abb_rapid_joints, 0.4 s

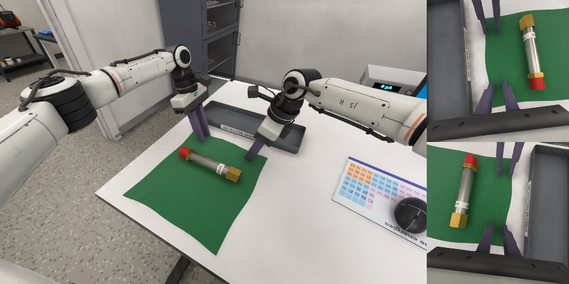R joints 92 2 -99 53 -74 69 -31, 580 60 16, 6 29 -95, 98 -18 0, 24. L joints 85 29 -83 46 101 -88 -82, 610 233 16, -4 -29 -96, -99 15 0, 24. Torso joints 280. Base. Camera 147 29 437, 70 26 -67, 34 -94 0
T_ROB_R: MoveAbsJ [91.8,1.9,-99.1,52.8,-74.2,68.9,-31.1], vmax, fine, tool0;
T_ROB_R: g_MoveTo 24.1;
T_ROB_L: MoveAbsJ [85.1,29.3,-83.1,46.3,100.7,-87.9,-82.3], vmax, fine, tool0;
T_ROB_L: g_MoveTo 24.0;
Set_torso [280.4];
Set_base [0.0,0.0,0.0];

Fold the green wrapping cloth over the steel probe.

T_ROB_R: MoveAbsJ [91.7,2.1,-99.4,53.7,-74.3,68.8,-30.3], vmax, fine, tool0;
T_ROB_R: g_MoveTo 18.1;
T_ROB_L: MoveAbsJ [84.6,30.5,-82.9,48.1,100.8,-87.6,-81.6], vmax, fine, tool0;
T_ROB_L: g_MoveTo 18.0;
Set_base [-0.1,0.0,0.0];
